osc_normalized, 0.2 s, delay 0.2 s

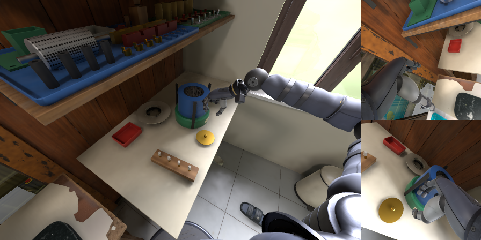R 540 -272 181, 5 4 -100, 70 71 7, 39, tips 15 20 124, 24 74 125, 6 74 125, -10 40 66, -21 39 60. L 299 399 432, 0 0 -100, -100 0 0, 96, tips 15 12 123, 21 -106 124, 4 -106 125, -13 -107 122, -28 -104 102. Base. Head -13 46. Camera 128 -19 592, 68 -16 -72, -23 -97 0

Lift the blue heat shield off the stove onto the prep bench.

[0.236, -0.019, 0.078, 0.042, -0.042, 0.005, 0.18, 0.000, 0.000, 0.000, 0.000, 0.000, 0.000, 0.000, 0.000, 0.000, 0.000, 0.000, 0.000, 0.000, 0.000, 0.000, 0.000, 0.000, 0.000, 0.000, 0.000, 0.000, -1.00, 0.000, 0.000, 0.000, 0.000, 0.000, 0.000, 0.000, 0.000, 0.000, 0.000, 0.000, 0.000, 0.000, 0.000, 0.000, 0.000, 0.000, 0.000, 0.000, 0.000]
